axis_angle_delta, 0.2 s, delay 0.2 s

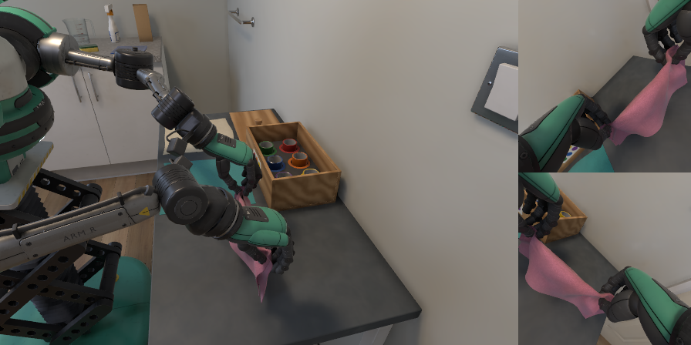R 548 -413 902, 9 -1 -100, 98 19 8, 0, tips 15 45 121, 21 58 126, 5 59 123, -13 54 121, -27 56 109. L 545 -220 904, 9 0 -100, -98 20 -9, 1, tips 17 -45 121, 20 -59 126, 3 -63 125, -12 -56 122, -28 -58 109. Base. Camera 452 -741 1312, 21 80 -56, 97 -24 2

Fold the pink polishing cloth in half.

right position: 0.0 0.0 0.0; gripper: 0.0; thumb: 0.1 1.3 -0.6; index: -0.1 -1.4 -0.5; middle: 0.0 -0.2 -0.1; ring: 0.0 0.0 0.0; little: 0.0 0.0 0.0
left position: 0.0 0.0 0.0; gripper: 0.0; thumb: 0.1 -1.2 -0.5; index: 0.0 1.2 -0.4; middle: 0.0 0.5 -0.2; ring: 0.0 0.0 0.0; little: 0.0 0.0 0.0
base: 0.0 0.0 0.0
